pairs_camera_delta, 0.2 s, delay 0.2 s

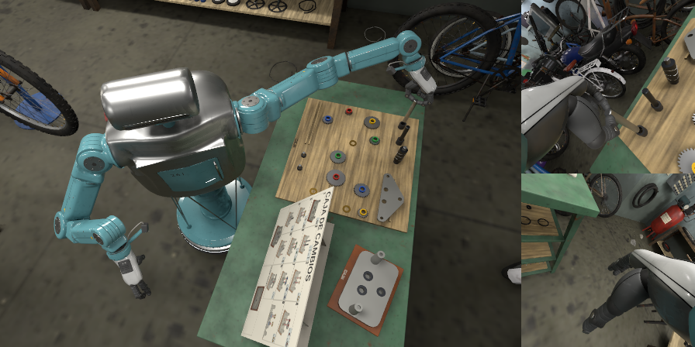R -377 329 1000, 3 41 91, 27 87 -40, 96, tips 15 -12 123, 21 106 124, 4 106 125. L 560 -257 1116, 7 51 86, -78 -51 37, 2, tips 17 -34 106, 19 -59 108, 6 -44 65. Base. Camera 1026, -6 -49 -87

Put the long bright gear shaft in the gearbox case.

R: rotation rx=-0.1 ry=+0.1 rz=+0.0 | L: position x=-5 y=+1 z=-5 grip=-2 thumb thumb_x=+2 thumb_y=-14 thumb_z=-8 index index_x=+2 index_y=+14 index_z=-9 middle middle_x=+0 middle_y=-1 middle_z=-2 | base forward=+0 left=+0 turn_left=+0.0
